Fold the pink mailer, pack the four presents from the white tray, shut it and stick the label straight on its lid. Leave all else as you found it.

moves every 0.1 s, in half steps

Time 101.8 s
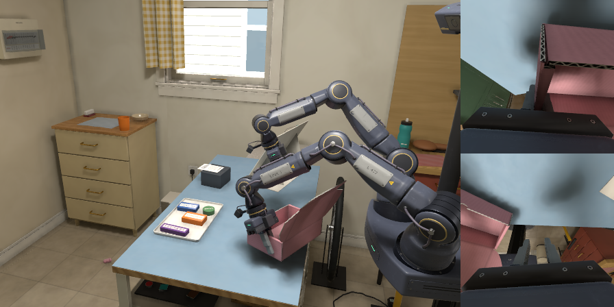C520 R555639595543590498509498600030e604559602 L534674508534585460576500565009e581585519

R533448621511458524510 L478462486500584500500
R535466631512454526500 L481460497500594500500
R535474631511458524500 L487458510500596500500e568440520
R535478636511458524500 L495456522500602500500
R534478629511458524500 L507456530500602500500
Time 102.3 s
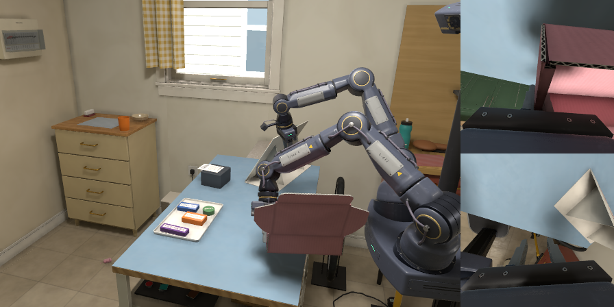C520 R564629628520596518474488596040e626548608 L530664509493585447599500487009e596570522

R534476629511460524500 L519456533500602500500
R534476629511460524500 L529456535500600500500
R533476632511458524500 L538458531500596500500
R532474630512458526500 L545462526500588500500e567432445
R532474630512458526500 L547468516500580500500e557440441
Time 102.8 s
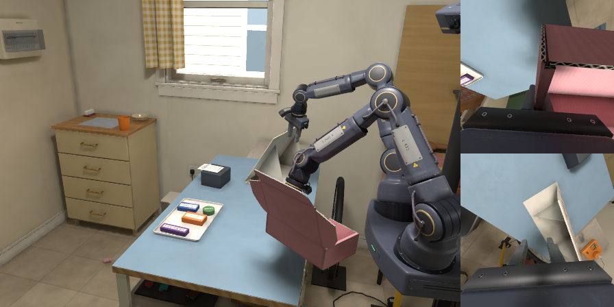C520 R573623662492595529445472579040e643544609 L537653518455585472553500415009e616549512

R532474630512458526500 L548472509500572500500e545448436
R532472630511458524500 L548480500500566500500e533454432
R532474624511460524500 L548488494499558498500e524464436
R526478602509466520500 L546492490499554498500
R521482576509474516500 L541494488500548500500
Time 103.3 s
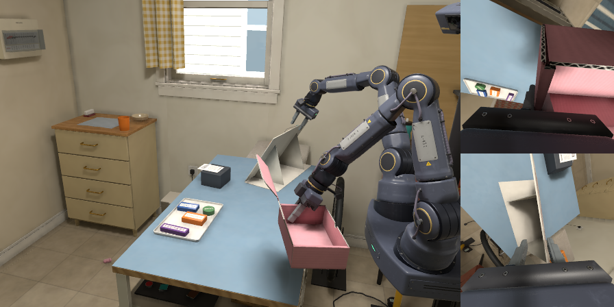C520 R581617694463589528430454554040e650548616 L549649518447585501498500400009e624538496

R511488539506486508500 L528498489500530500500
hold
hold
hold
R491520504 L501498497
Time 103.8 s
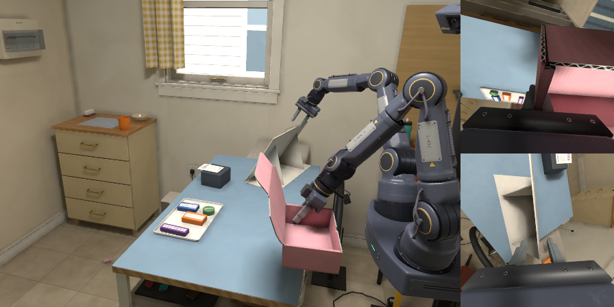C520 R582616699459587528428450548040e651550619 L552649517448585508485500401009e625536491

R481542511
R474556516
R474554516
R481542511
R488528508
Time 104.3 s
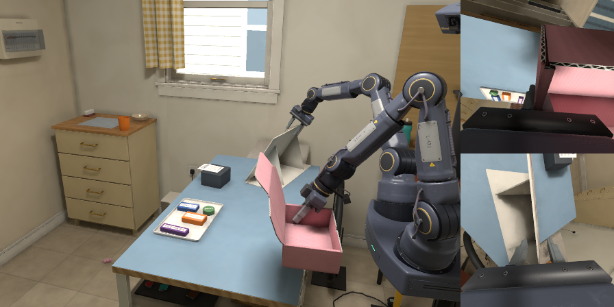C520 R576629703459587528428450548040e646557626 L552649517448585508485500401009e625536491

R495514502
hold
hold
R503496497500500500460
hold
R502498499
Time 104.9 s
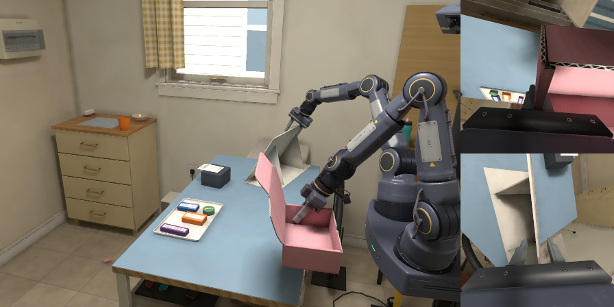C520 R575631703459587528428450548040e645558627 L552649517448585508485500401009e625536491

hold
R501498497
hold
hold
hold
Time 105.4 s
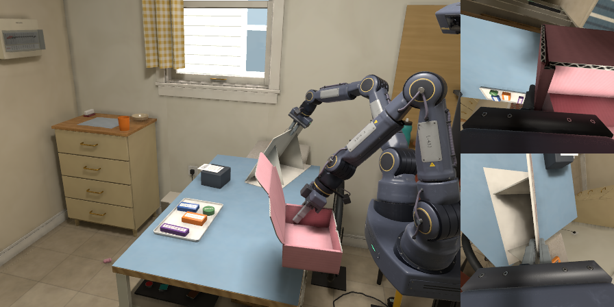C520 R575631703459587528428450548003e645558627 L552649517448585508485500401009e625536491

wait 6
R504498498
hold
hold
R499458483
R494422463
R481422429
